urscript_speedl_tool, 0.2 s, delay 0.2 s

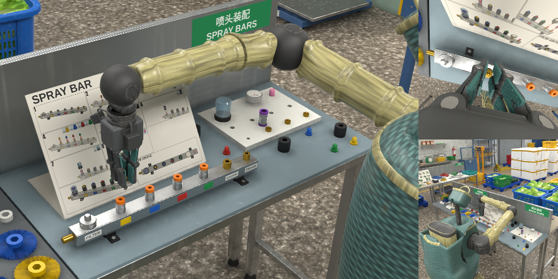R -155 927 1298, 0 100 1, 78 -1 62, 13. Base. Camera 1050, 2 54 84, 100 -4 0

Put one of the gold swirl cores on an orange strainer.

speedl(in_tool([0.000, -0.012, 0.012, 0.00, 0.00, 0.00]), a=5)
rq_move(235)
set_base([0.000, 0.000, 0.00])
